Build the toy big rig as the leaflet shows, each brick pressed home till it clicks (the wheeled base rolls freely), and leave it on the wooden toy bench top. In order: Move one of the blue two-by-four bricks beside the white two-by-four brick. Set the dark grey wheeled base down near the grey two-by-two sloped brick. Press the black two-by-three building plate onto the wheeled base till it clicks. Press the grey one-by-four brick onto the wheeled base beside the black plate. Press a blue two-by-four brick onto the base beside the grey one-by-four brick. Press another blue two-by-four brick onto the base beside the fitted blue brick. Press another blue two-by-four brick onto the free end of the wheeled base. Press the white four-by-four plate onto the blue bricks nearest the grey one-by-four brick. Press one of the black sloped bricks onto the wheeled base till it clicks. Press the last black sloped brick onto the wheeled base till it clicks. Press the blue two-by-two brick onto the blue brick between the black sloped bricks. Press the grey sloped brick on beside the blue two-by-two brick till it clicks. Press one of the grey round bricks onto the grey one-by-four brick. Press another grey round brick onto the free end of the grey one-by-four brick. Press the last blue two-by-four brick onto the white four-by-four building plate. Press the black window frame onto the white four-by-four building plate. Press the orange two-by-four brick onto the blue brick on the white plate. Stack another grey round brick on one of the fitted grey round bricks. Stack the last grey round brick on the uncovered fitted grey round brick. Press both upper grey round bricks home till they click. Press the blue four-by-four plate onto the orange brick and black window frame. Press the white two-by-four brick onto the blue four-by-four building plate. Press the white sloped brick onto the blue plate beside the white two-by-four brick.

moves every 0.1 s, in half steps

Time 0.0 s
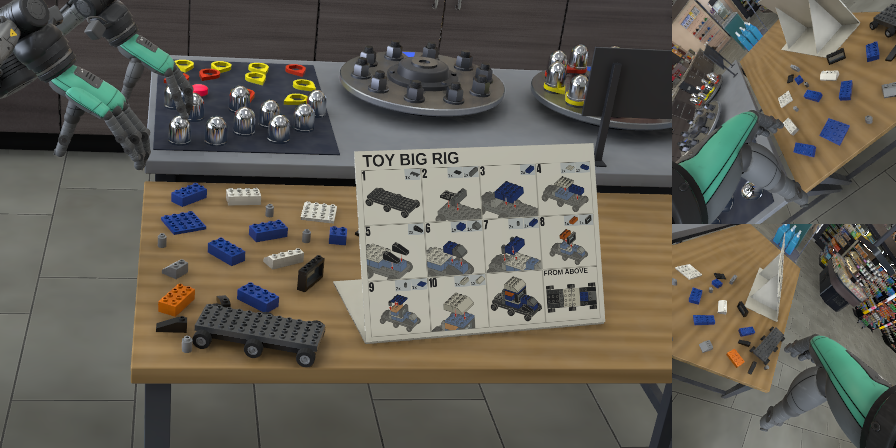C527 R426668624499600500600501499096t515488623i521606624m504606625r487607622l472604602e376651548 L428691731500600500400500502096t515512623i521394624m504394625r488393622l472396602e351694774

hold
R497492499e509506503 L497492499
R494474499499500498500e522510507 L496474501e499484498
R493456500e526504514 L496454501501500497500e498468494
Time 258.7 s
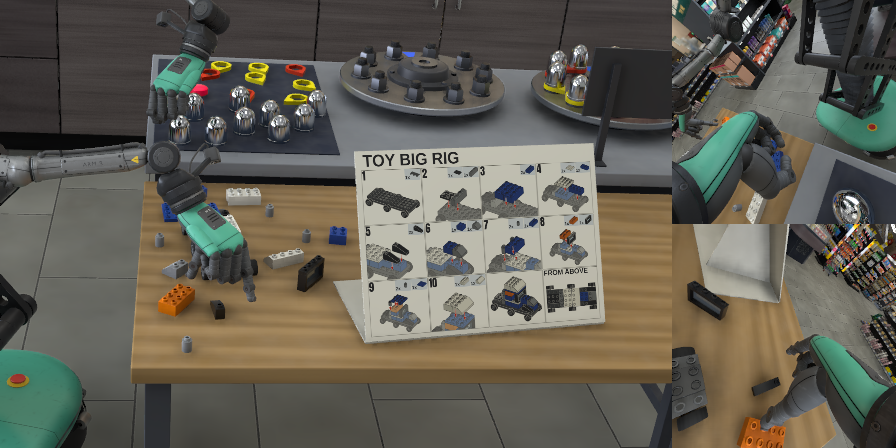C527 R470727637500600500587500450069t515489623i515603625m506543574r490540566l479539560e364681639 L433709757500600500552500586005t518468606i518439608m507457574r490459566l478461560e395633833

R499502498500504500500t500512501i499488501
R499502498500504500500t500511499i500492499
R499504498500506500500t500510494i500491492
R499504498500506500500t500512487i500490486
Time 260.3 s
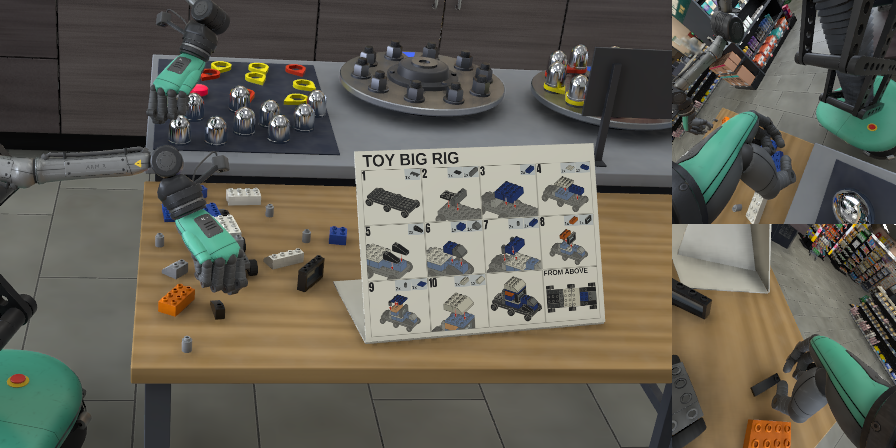C527 R469730636500600500579500438004t517532605i519558606m506543573r490540565l478539559e365682641 L433709757500600500552500586005t518468606i518439608m507457574r490459566l478461560e395633833

R501502497t501510496i501493497m500500498r500501498l500500498
R499504498500504500500t500501501i499502501m500500501r500500501l500499500
R499504498500506500500i499504502r500500501
R499504498500506500500i499506503
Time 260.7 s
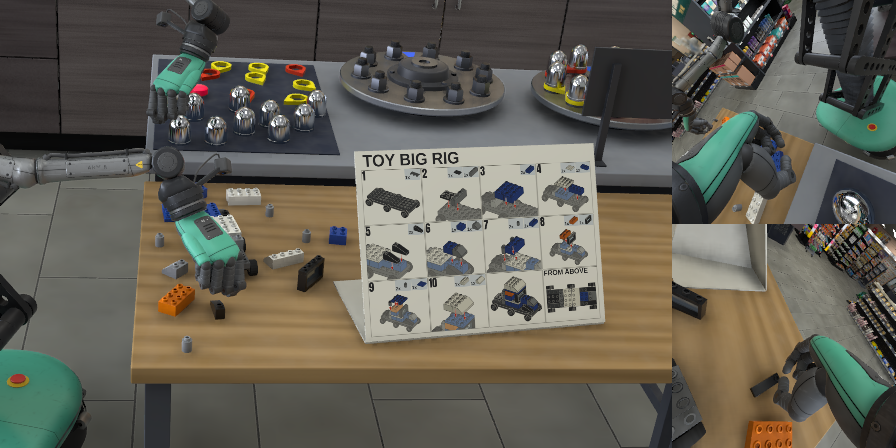C527 R469731635500600500576500435001t518535605i518559607m506543574r490540566l478539559e365682642 L433709757500600500552500586005t518468606i518439608m507457574r490459566l478461560e395633833

R499502498502506499500
R499502498t500499500
R499502498500504500500
R499502498500506500500
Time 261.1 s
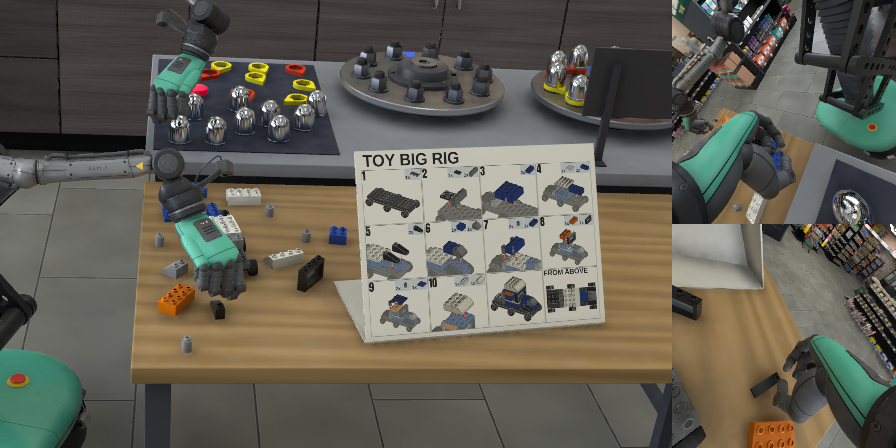C527 R469731635500600500574500433005t517533606i518561608m506543574r490540566l478539559e365682642 L433709757500600500552500586005t518468606i518439608m507457574r490459566l478461560e395633833

R499502498500506500500
R499502498
hold
hold
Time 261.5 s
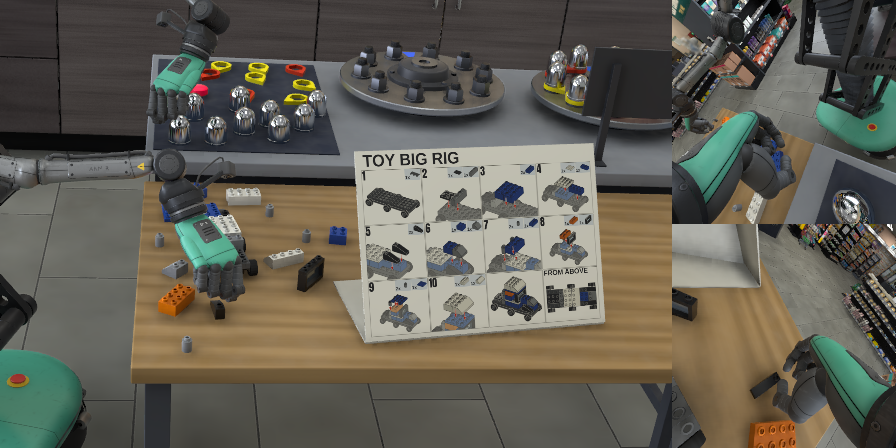C527 R469732635500600500572500431005t517533606i518561608m506543574r490540566l478539559e365682643 L433709757500600500552500586005t518468606i518439608m507457574r490459566l478461560e395633833

R500512500
R500524500
R500528500e501498502
R500522500e502498499
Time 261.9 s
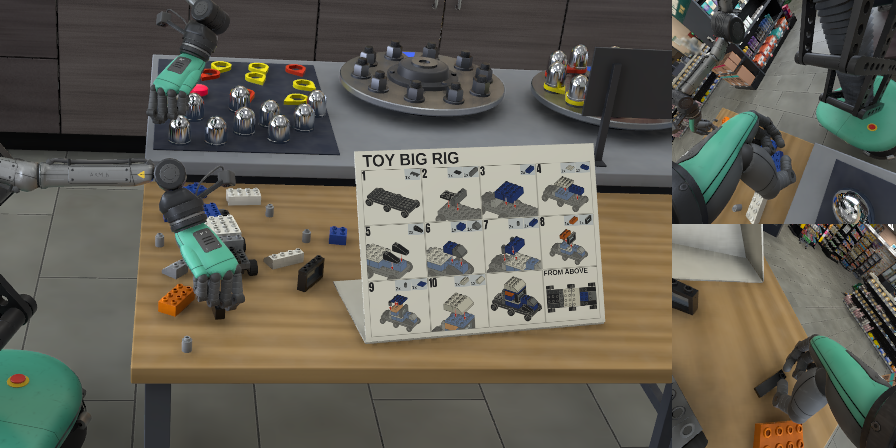C527 R469736635500600500572500431005t517533606i518561608m506543574r490540566l478539559e366683644 L433709757500600500552500586005t518468606i518439608m507457574r490459566l478461560e395633833

R499512498
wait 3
R500500500
Rt500503500i500498501
Rt500505500i500496501
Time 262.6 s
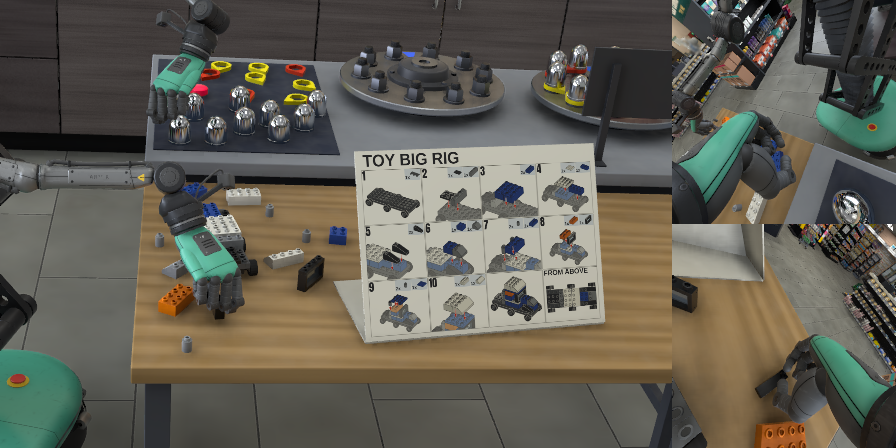C527 R469737635500600500572500431003t517534606i518560608m506543574r490540566l478539559e366682643 L433709757500600500552500586005t518468606i518439608m507457574r490459566l478461560e395633833

hold
Ri500495500
Rt500497500i500495500
Rt500498499i500499499m500500499
Rt500499499i500499499m500500498r500500498l501501498
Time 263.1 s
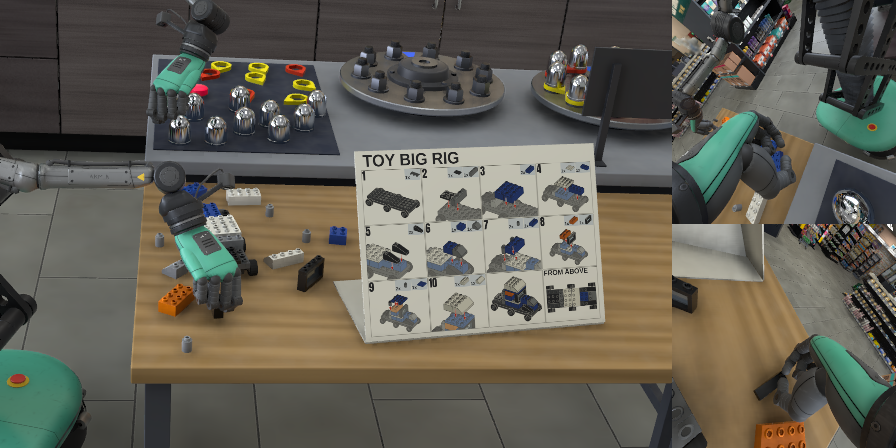C527 R469737635500600500572500431000t517534606i519555608m506543574r490540566l478539559e366682643 L433709757500600500552500586005t518468606i518439608m507457574r490459566l478461560e395633833

Rt500503499i500499499m500500497r500500497
Rm500500497l501501498
Rm500500497r500501498l500500498
Rr500501498
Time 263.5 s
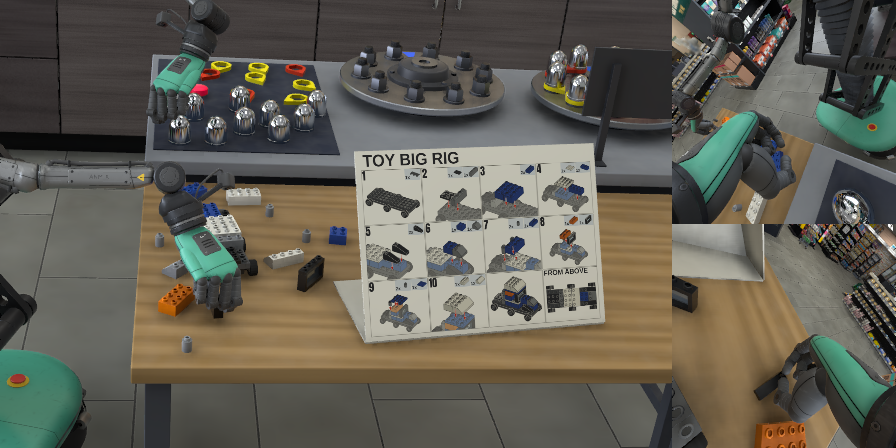C527 R469737635500600500572500431000t517535606i519556607m506543570r490541563l479540557e366682643 L432709757500600500552500586005t518468606i518439608m507457574r490459566l478461560e395633833

R500498500l500500499
R500494500t500501500
R500486500
R500476500t501502500
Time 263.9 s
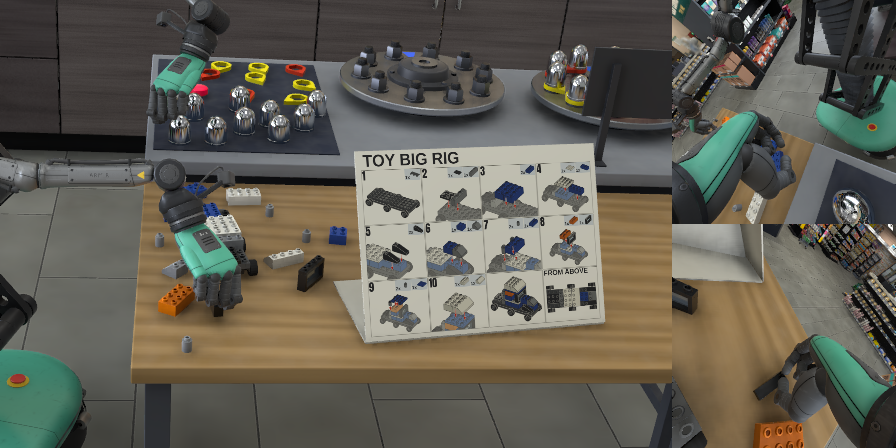C527 R469735635500600500572500431000t517536606i519555607m506543570r490541562l479540556e366682643 L433709757500600500552500586005t518468606i518439608m507457574r490459566l478461560e395633833

R500470500t501502499
R500470500
R500476500i500498500
R500486500
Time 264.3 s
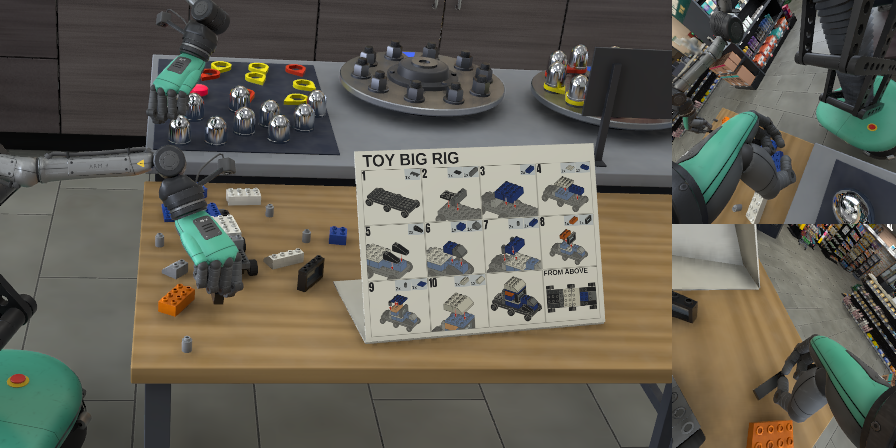C527 R469730635500600500572500431000t518536606i519555608m506543570r490541562l479540556e366682642 L433709757500600500552500586005t518468606i518439608m507457574r490459566l478461560e395633833

hold
R500498500
hold
R498496501
R497484507
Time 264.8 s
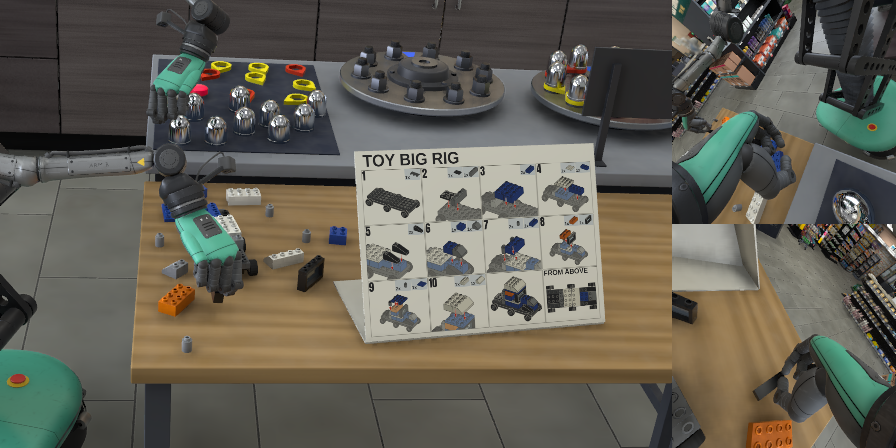C527 R469729635500600500572500431000t518536606i519555608m506543570r490541562l479540556e366682642 L433709757500600500552500586005t518468606i518439608m507457574r490459566l478461560e395633833

R495470518499500498500
R490456538498498497500
R484448559498496497500
R479448577498496497500
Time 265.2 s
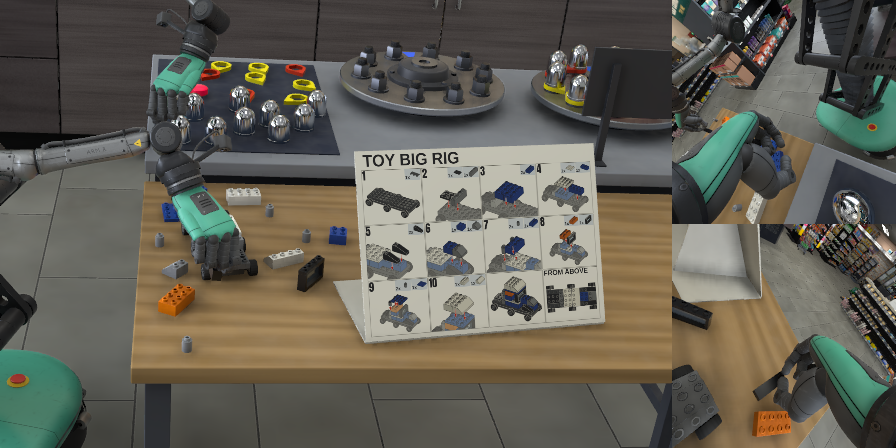C527 R467721642502600499573498432000t518536606i519555608m506543570r490541562l479540556e364683642 L433709757500600500552500586005t518468606i518439608m507457574r490459566l478461560e395633833

R475458589499496496500
R474470597501496497500
R475478599501496497500e499512524
R474488602498494497500
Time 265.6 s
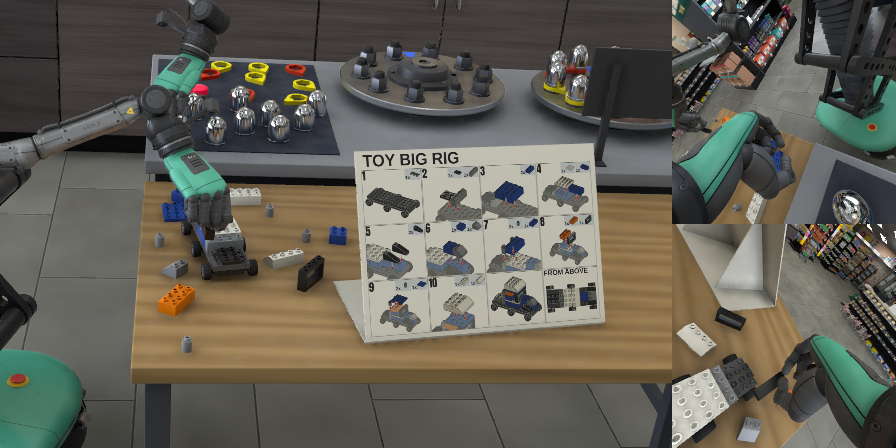C527 R461714661505600499575495434000t518536606i519555608m506543570r490541562l479540556e363686647 L433709757500600500552500586005t518468606i518439608m507457574r490459566l478461560e395633833

R474494602498494497500
R474504602499496496500
R474510602499496496500
R476520593499496496500
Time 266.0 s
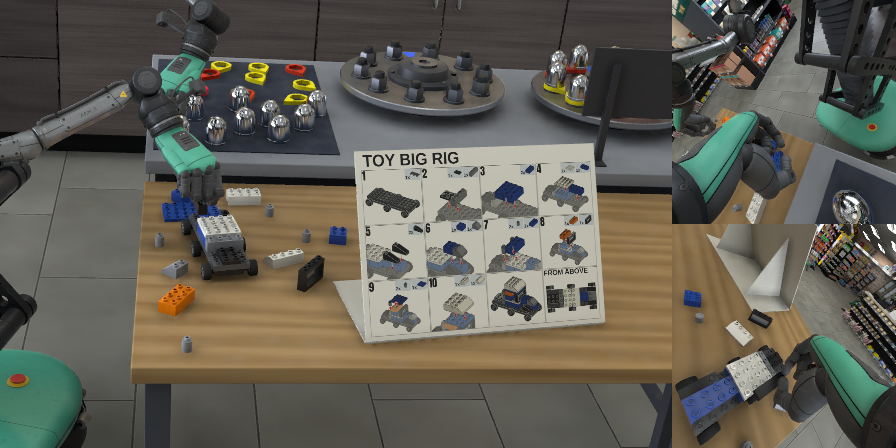C527 R456714682509600498577492436000t518536606i519555608m506543570r490541562l479540556e362689655 L433709757500600500552500586005t518468606i518439608m507457574r490459566l478461560e395633833

R478524582499496498500t500502499i501497498
R484528559499496498500
R490522538
R495514518
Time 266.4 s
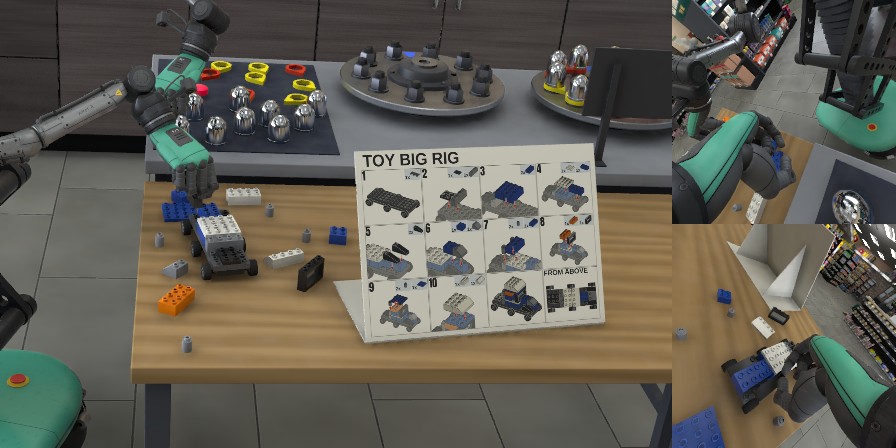C527 R452719696511599497578490438000t518536606i519555608m506543570r490541562l479540556e361692661 L433709757500600500552500586005t518468606i518439608m507457574r490459566l478461560e395633833

hold
hold
hold
R497504495506502494500e491502487
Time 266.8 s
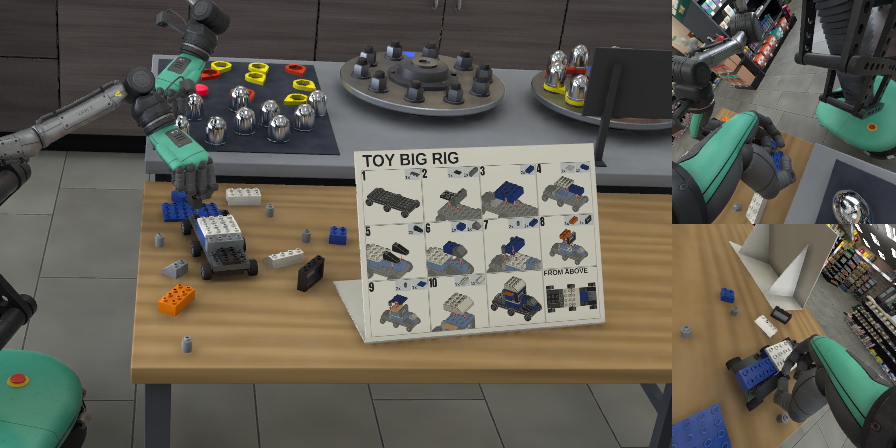C527 R452720697511599498578490438000t518536606i519555608m506543570r490541562l479540556e361692662 L433709757500600500552500586005t518468606i518439608m507457574r490459566l478461560e395633833

R496510493509504489500
R494514492513504487500e478506471
R496516491514504486500e482502466
R499522496511504491500e489500476
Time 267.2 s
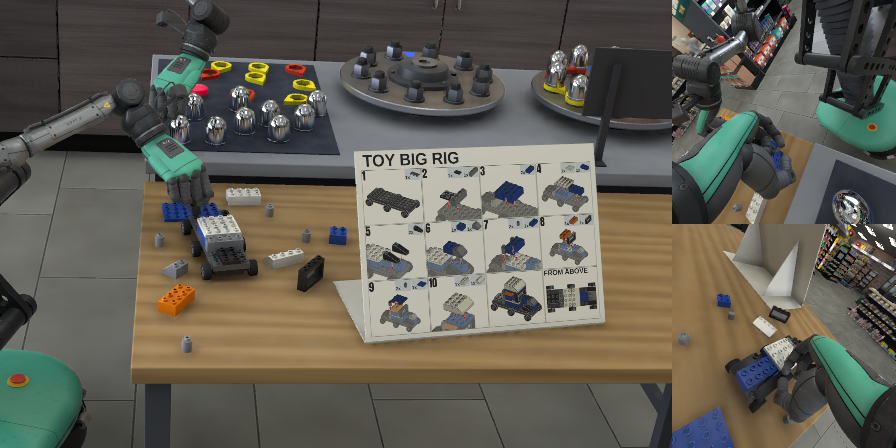C527 R451723695520598506575489435000t518536606i519555608m506543570r490541562l479540556e357693656 L433709757500600500552500586005t518468606i518439608m507457574r490459566l478461560e395633833

R504526499
R507524503
R504518502
R503508501
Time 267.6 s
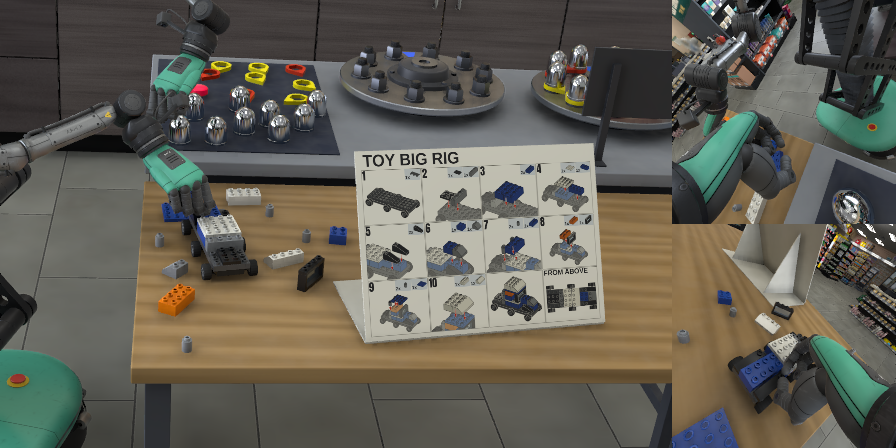C527 R453727696521597507575489434000t518536606i519555608m506543570r490541562l479540556e356693656 L433709757500600500552500586005t518468606i518439608m507457574r490459566l478461560e395633833

R503504501
hold
R503502501
hold
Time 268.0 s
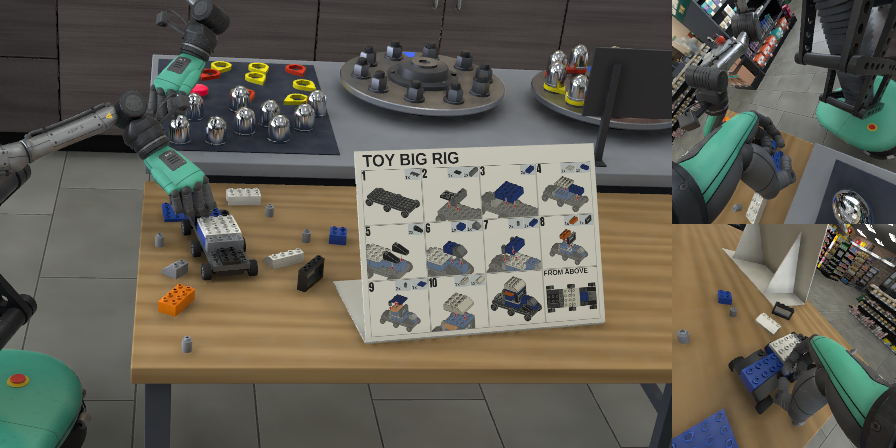C527 R453728696521598507575489434000t518536606i519555608m506543570r490541562l479540556e357693656 L433709757500600500552500586005t518468606i518439608m507457574r490459566l478461560e395633833

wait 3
Rt500501500i500498499
Ri500499500
R500498500t500499500i500501500
Rt500498500i500502500
Rt500497500i500503500
Rt500497500i499505500m500500502r500500502l500500501
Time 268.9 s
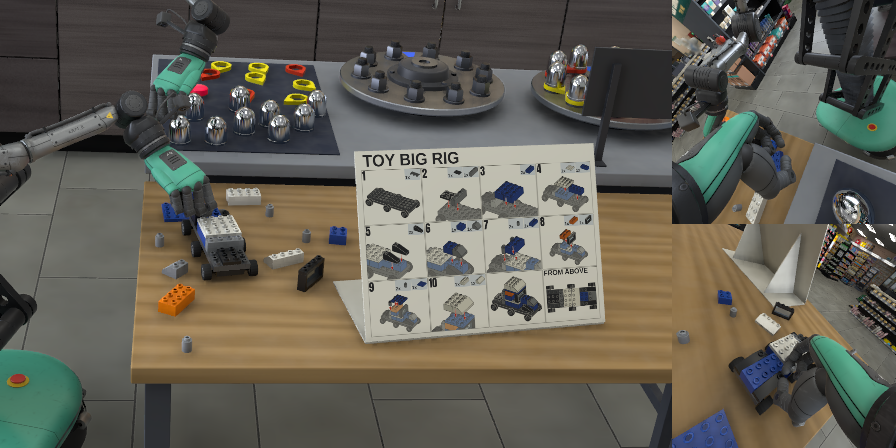C527 R453728696521598507575489434001t518534606i519557608m506543570r490541562l479540556e357693657 L433709757500600500552500586005t518468606i518439608m507457574r490459566l478461560e395633833

Rt500499500l500500502
Ri499503500m500500504r500499503l500499502
Rm500500502r500500502l500500502
Rt500497500i500503500m500500502r500500502
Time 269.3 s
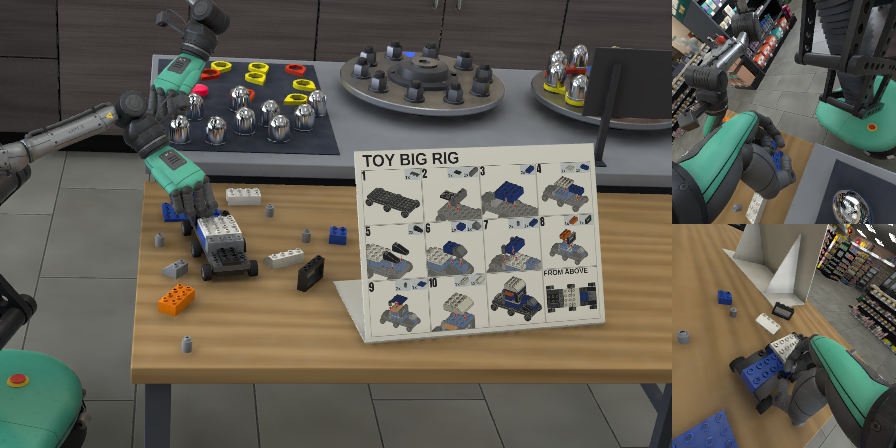C527 R453728696521597507575489434004t518533606i518561608m506543573r490540565l478539558e357693657 L433709757500600500552500586005t518468606i518439608m507457574r490459566l478461560e395633833

R500494500t500492501i499508500r500500501l501500501
R500488500t499487501i498513500
R500484500499504503500t498483503i497517502
R500482500499510506500t497486507i498514507
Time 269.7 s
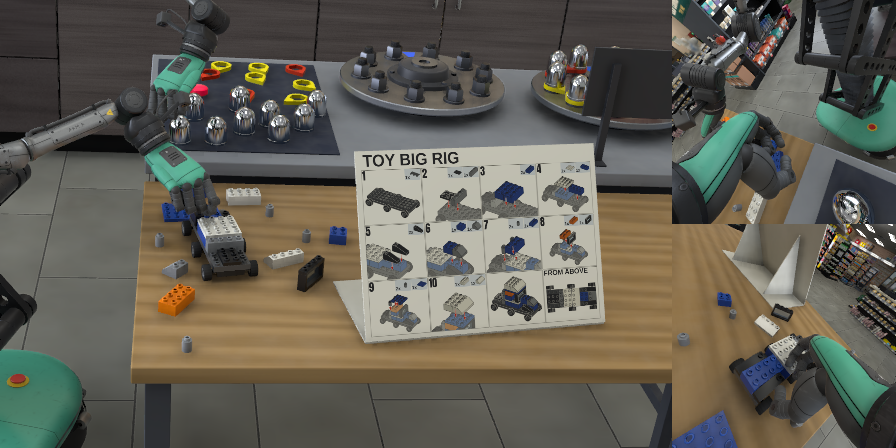C527 R453726696520598507574489434022t517521607i516573608m506543574r490541566l479539559e357693657 L433709757500600500552500586005t518468606i518439608m507457574r490459566l478461560e395633833

R502482499499514506500t497489507i499509507
R504480499497516507500i500506506
R507482496496516508500t499496503
R507482496497516509500
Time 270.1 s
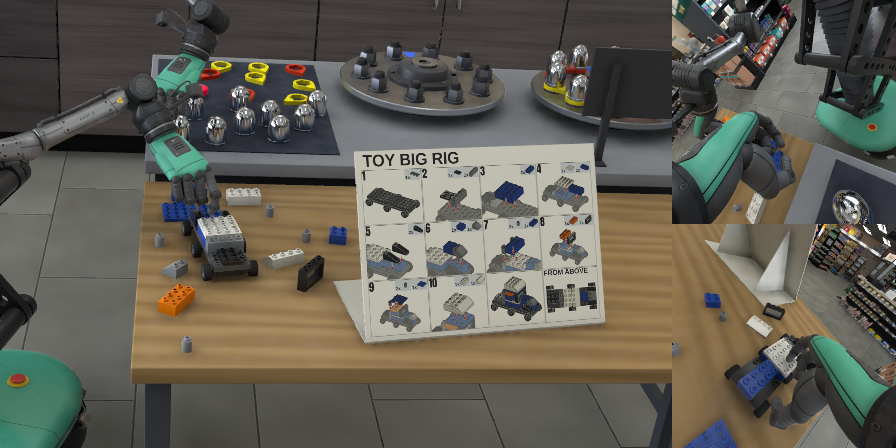C527 R454722695516599503567491426039t514510615i515584616m506543574r490541566l479539559e362691661 L433709757500600500552500586005t518468606i518439608m507457574r490459566l478461560e395633833

R507484496498516508500t501499501
R507484496498516508500t501500500
R507486496498516508500
R507488496497516509500
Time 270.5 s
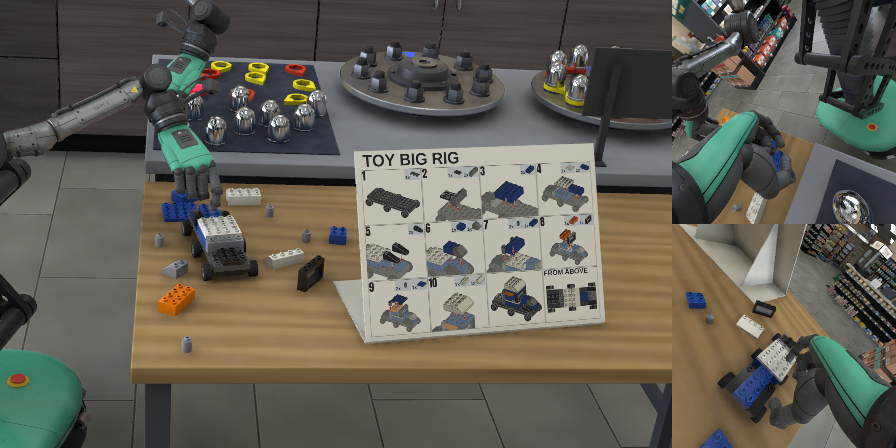C527 R455719694510599500558494419040t515509615i515585617m506543574r490541566l479539559e367688666 L433709757500600500552500586005t518468606i518439608m507457574r490459566l478461560e395633833

R505490497496516508500
R505492497497516507500
R503494498497514507500e524482511
R502498499497512507500
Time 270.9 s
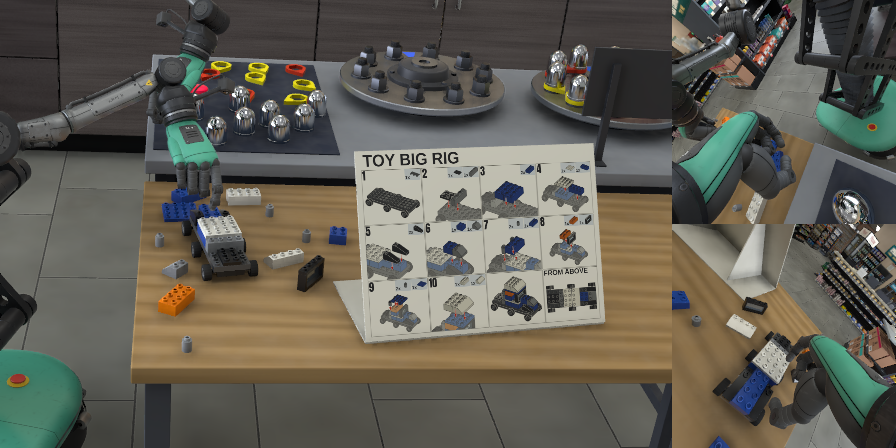C527 R456717693505600497549495413040t515509615i515585617m506543574r490541566l479539559e371685670 L433709757500600500552500586005t518468606i518439608m507457574r490459566l478461560e395633833

R502500499499510506500e520484501
R502500499501508504500
hold
hold
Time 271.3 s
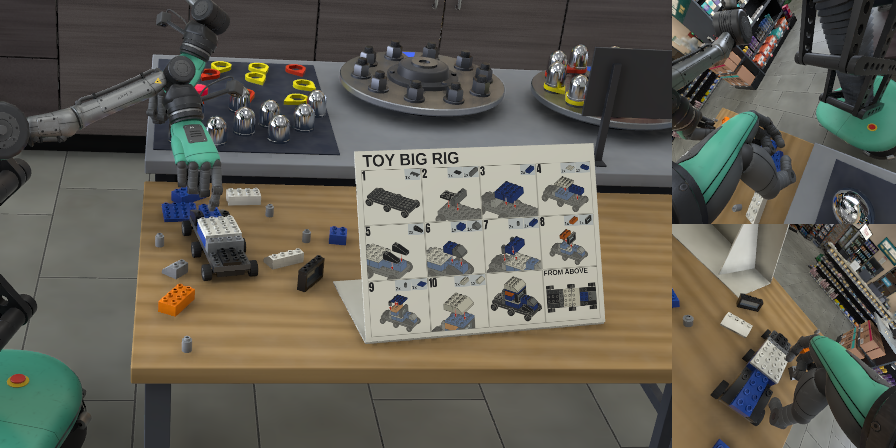C527 R456718693501600496544496410040t515509615i515585617m506543574r490541566l479539559e374683671 L433709757500600500552500586005t518468606i518439608m507457574r490459566l478461560e395633833

hold
R500508500
R500518500501500502500
R500524500
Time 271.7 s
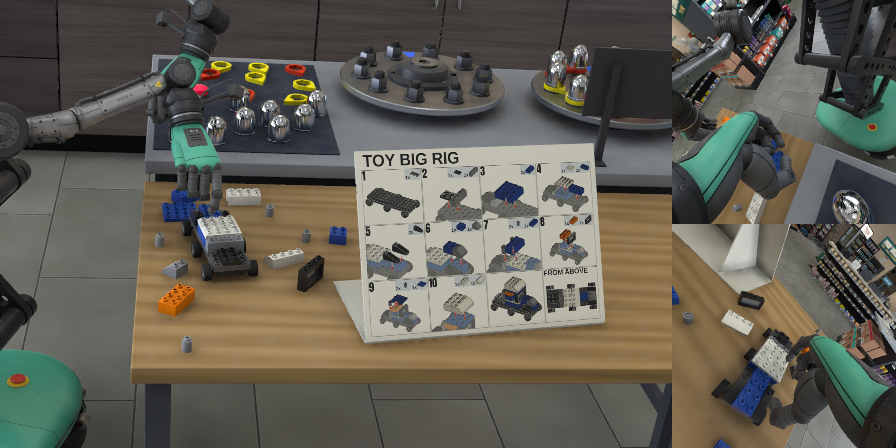C527 R456720693501600497544497410040t515509615i515585617m506543574r490541566l479539559e374683671 L433709757500600500552500586005t518468606i518439608m507457574r490459566l478461560e395633833

R500524500503500501500
R499520498
R499516498
R500512500499500498500e503496493
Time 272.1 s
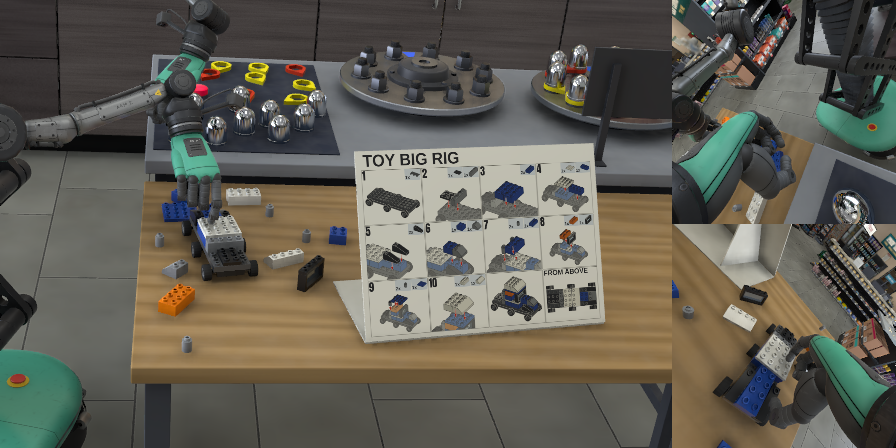C527 R456724693501600498544498410040t515509615i515585617m506543574r490541566l479539559e373684671 L433709757500600500552500586005t518468606i518439608m507457574r490459566l478461560e395633833

R500512500496500498500e506494491
R500512500493500497500e507494493
R498516501491502497500e505496497
R498520501491504497500
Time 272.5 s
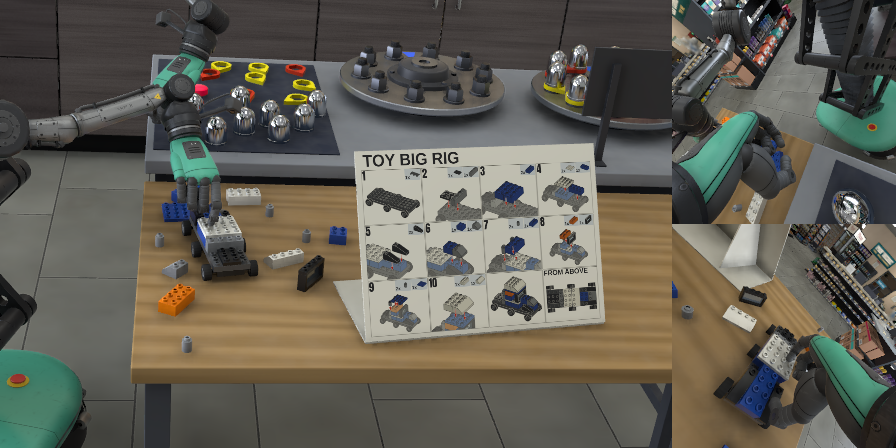C527 R456726693504600492543491410040t514509615i515585616m506543574r490541566l479539559e374683670 L432709757500600500552500586005t518468606i518439608m507457574r490459566l478461560e395633833

R500524500492504498500
R500528500494504499500
R499530498496504501500t502499501i500497501e502498503
R498530497498498501500i500495501e502500492
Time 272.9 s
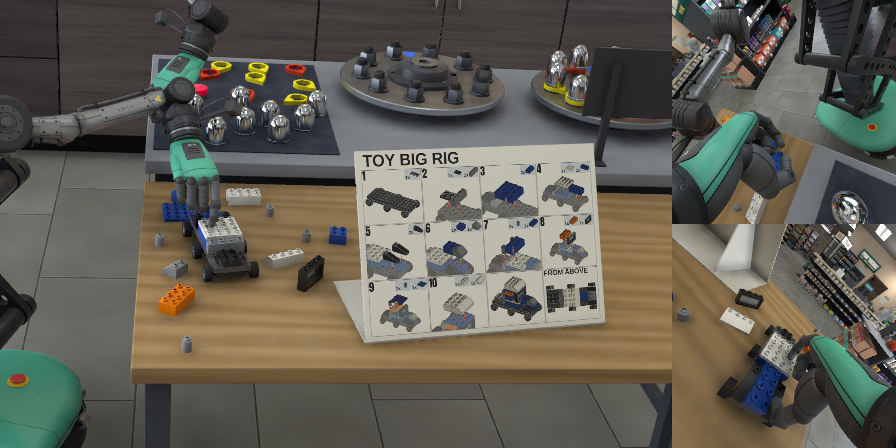C527 R457726693507599487541486410041t514511614i514590616m506543574r490541566l479539559e375682671 L432708757501600500552500586005t518468606i518439608m507457574r490459566l478461560e395633833

R497530495499492503500t503498501i501493501e497504481
R494530494499490503500i501491501e491508482
Rt502497502i502490501
R498530497501504504500i502489501
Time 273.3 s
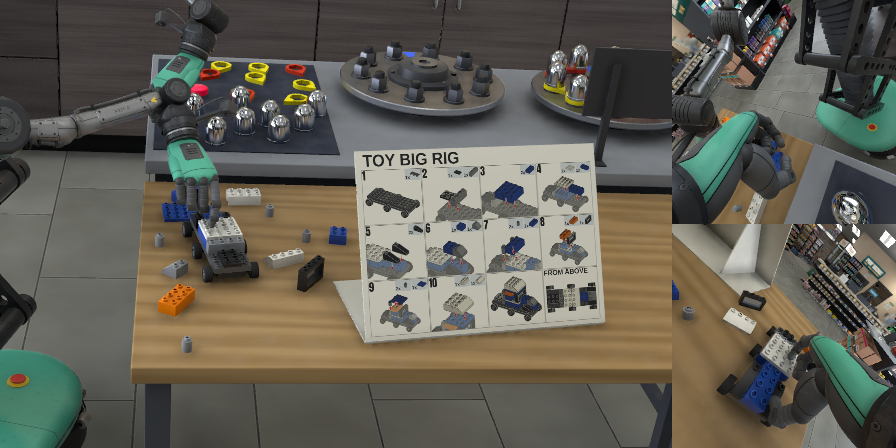C527 R456726693508599487545485412041t516511614i514590616m506543574r490541566l479539559e375682668 L432708757501600500552500586005t518468606i518439608m507457574r490459566l478461560e395633833

R502530499501512504500i502488501
R502530499499510503500t500497502i502487501
Rt502497502i502487501
Rt503497502i502487500
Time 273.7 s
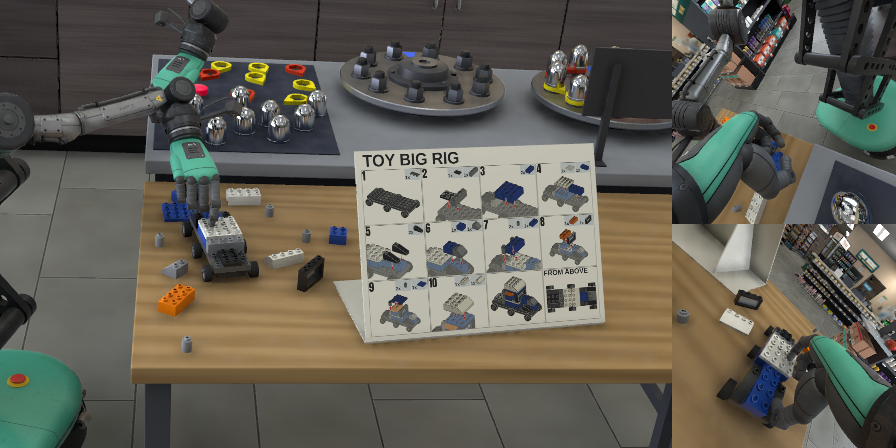C527 R457726693507599487540485410041t513509615i514587616m506543574r490541566l479539559e376681670 L432708757501600500552500586005t518468606i518439608m507457574r490459566l478461560e395633833

R498532497t504497502i502487500
Ri502487500
R498532497501500504500
R497526495503496505500t505498502i502488500
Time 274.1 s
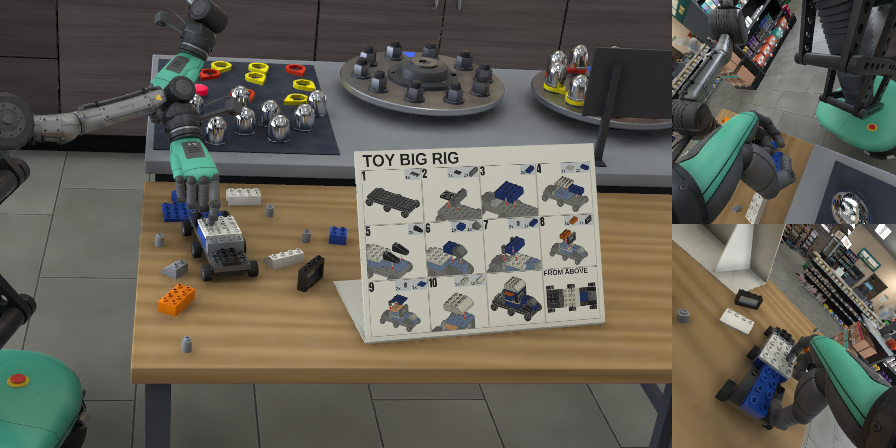C527 R457726693506599488540486410041t514507616i515584616m506543574r490541566l479539559e376681670 L432708757501600500552500586005t518468606i518439608m507457574r490459566l478461560e395633833

R498520494504494507500t505499502
R498514494507494507500t504501501
R498508497510496508500t503503500
R499504498510498508500t501505499i501495501
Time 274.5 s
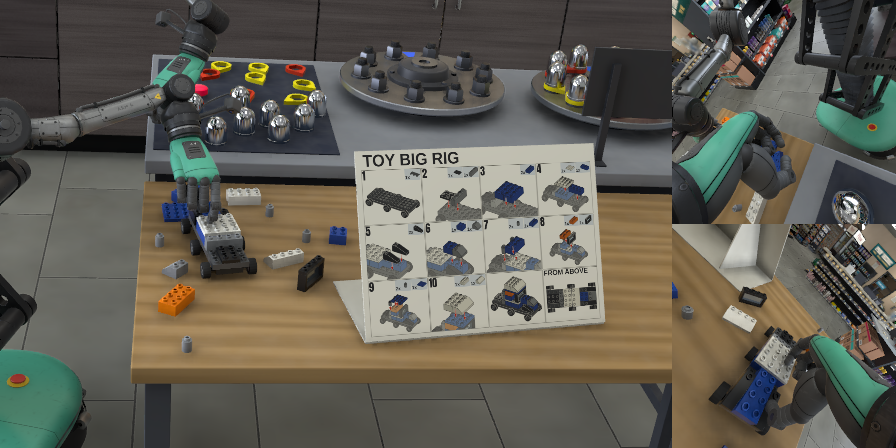C527 R456725693503600494544493411038t517506617i516575616m506543574r490541566l479539559e375681668 L432709757500600500552500586005t518468606i518439608m507457574r490459566l478461560e395633833

R499502498509500506500i500499501
R499500498t499503499i500503502
R499494498t498501499i500506501
R499480498i499507501
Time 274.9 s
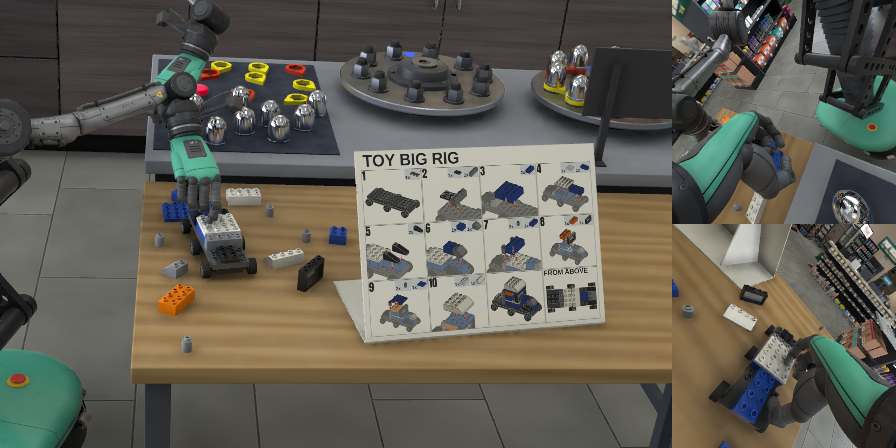C527 R456724693501600496544496410036t517510616i516578617m506543574r490541566l479539559e375681667 L433709757500600500552500586005t518468606i518439608m507457574r490459566l478461560e395633833

R500468500500500500500t498500499i499507500
R500464500499500498500
R500468500i499503499
R500482500
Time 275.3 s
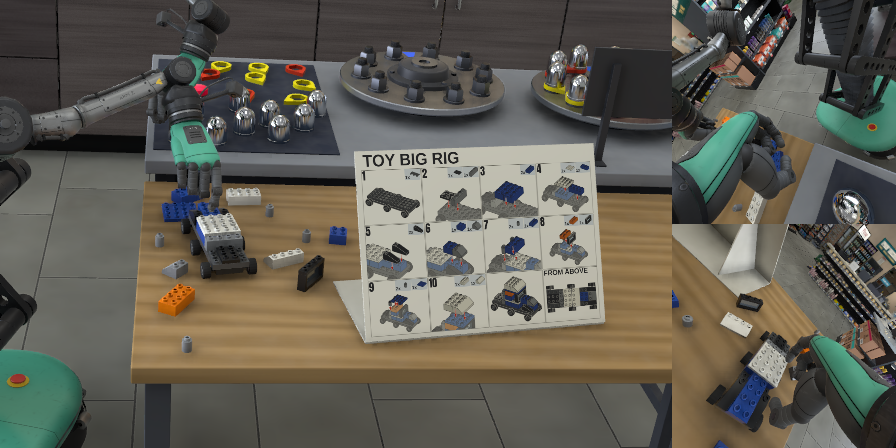C527 R456717693502600496544495410039t515510615i515584617m506543574r490541566l479539559e376680667 L433708757500600500552500586005t518468606i518439608m507457574r490459566l478461560e395633833

R500494500498500501500
hold
hold
L500492500
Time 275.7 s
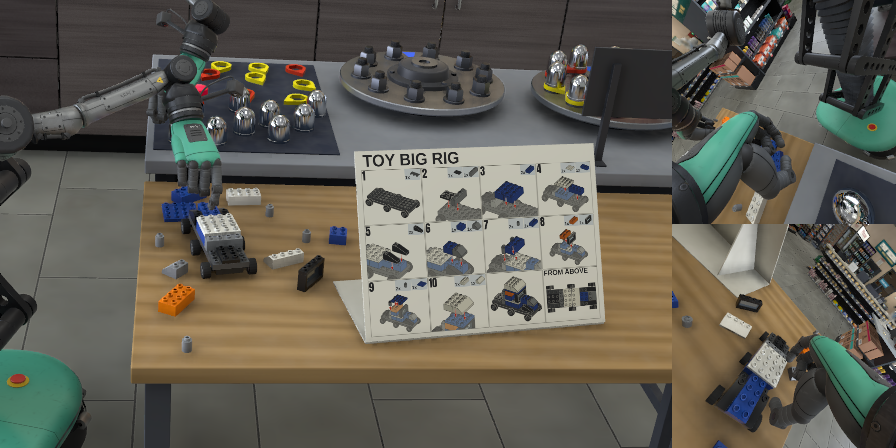C527 R456717693501600495544495410039t515510615i515584616m506543574r490541566l479539559e377680667 L433708757500600500552500586005t518468606i518439608m507457574r490459566l478461560e395633833

L500484500
L500480500
L500482500
L500488500
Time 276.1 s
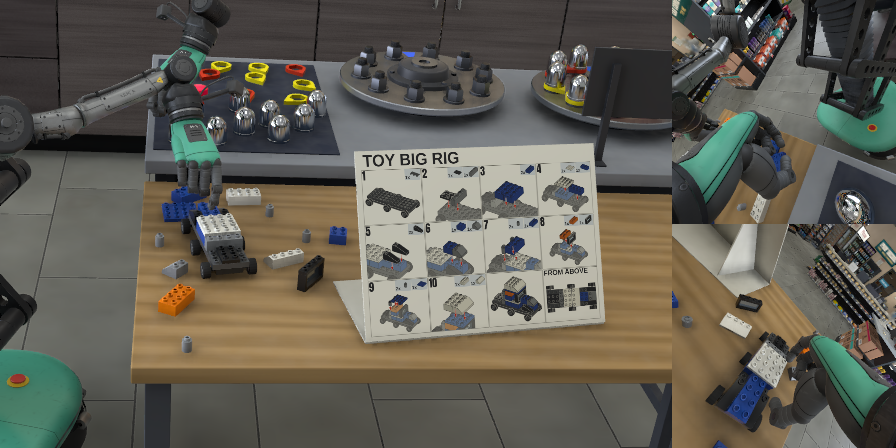C527 R456717693501600495544495410039t515510615i515584616m506543574r490541566l479539559e377680667 L433705757500600500552500586005t518468606i518439608m507457574r490459566l478461560e394632833

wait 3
Lt500500501i500499502
Lt500507509i498490511
Lt500521517i496474518
Lt500536516i497464514
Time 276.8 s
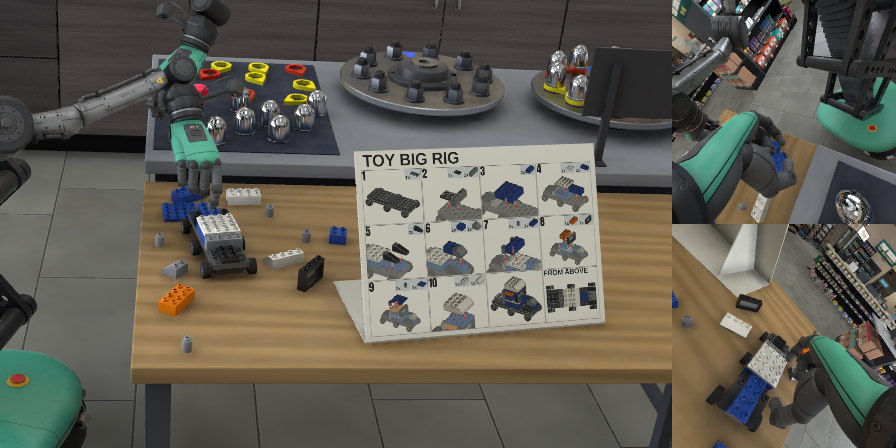C527 R456717693501600495544495410039t515510615i515584616m506543574r490541566l479539559e377680667 L433704757500600500552500586018t518475615i516428619m507457574r490459566l478461560e394632834

Lt499534509i499469505
Lt498525501i501483499
Lt497512498i501492498
hold
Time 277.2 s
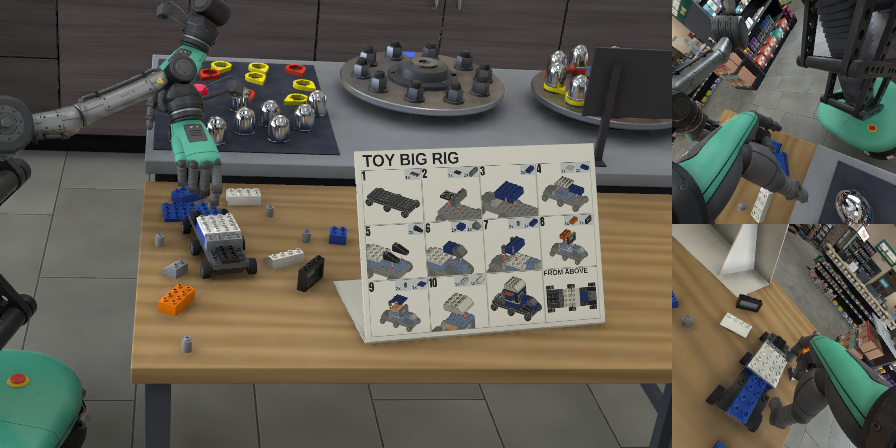C527 R456717693501600495544495410039t515510615i515584616m506543574r490541566l479539559e377680667 L433704757500600500552500586069t516510624i515396624m507457574r490459566l478461560e394632833

hold
hold
Lt500501500
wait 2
L500492500500496500500t500495502i500506501
L503484501500490500500t500489502i500511501
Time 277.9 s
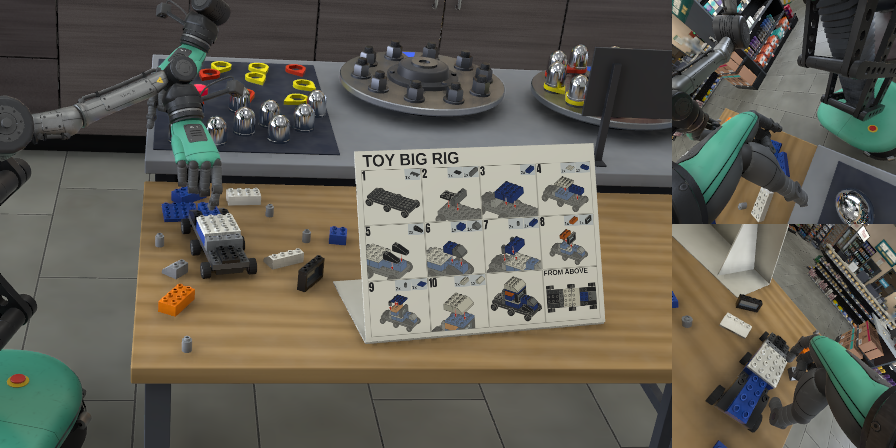C527 R456717693501600495544495410039t515510615i515584616m506543574r490541566l479539559e377680667 L433704757500600500550500586066t515510624i515401626m507457574r490459566l478461560e394632834

L508472502500482500500t500487501i500511500
L516464502500476500500t500488500
L523458502500472500500t500490500i500507499
L529460504500470500500t500489500i500511500
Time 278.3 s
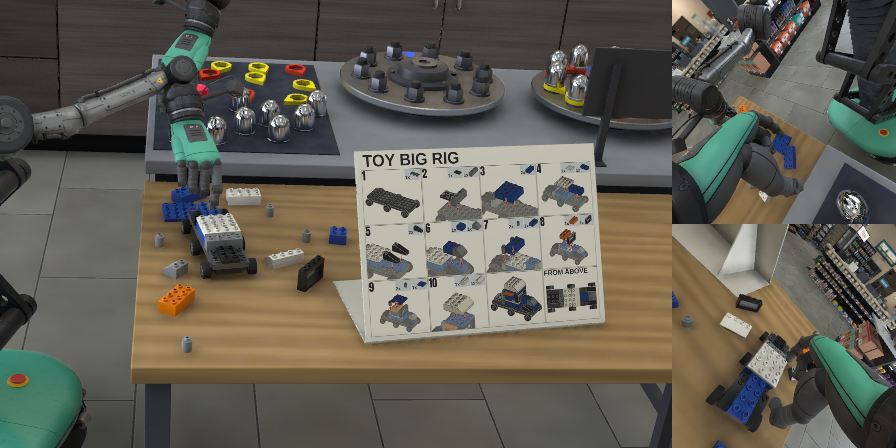C527 R456717693501600495544495410039t515510615i515584616m506543574r490541566l479539559e377680667 L436696758500600500534500594046t515495625i515412625m507457574r490459566l478461560e392630836

L537462504500470500500t500488500i500513500
L542468505500468500500t500490500i500506500
L547474505500468500500t500497500i500505500
L549480505500468500500t500498500e502488499
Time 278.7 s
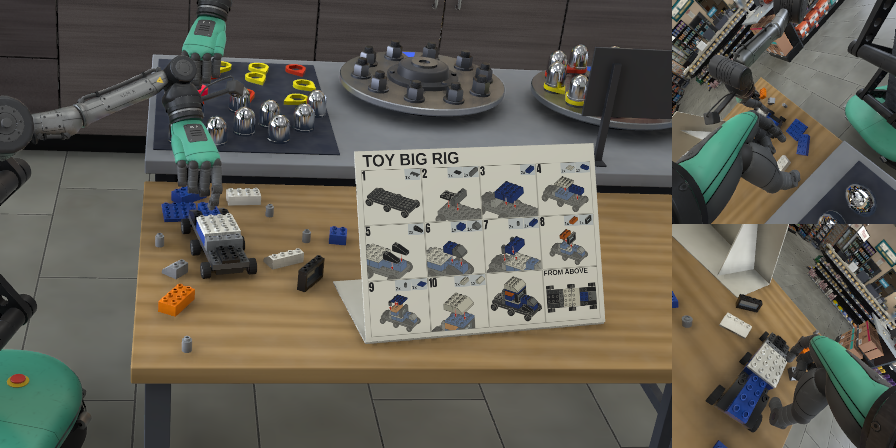C527 R456717693501600495544495410039t515510615i515584616m506543574r490541566l479539559e377680667 L445690759500600500512500599031t515485625i515423625m507457574r490459566l478461560e391628837

L549488505500468500500t500498500e507488493
L551492504499470498500t500497500
L547498505501472497500i500504499m500500499r500500499l501500499
L541506507502474499500i499500500m499500500r500501500l501500500
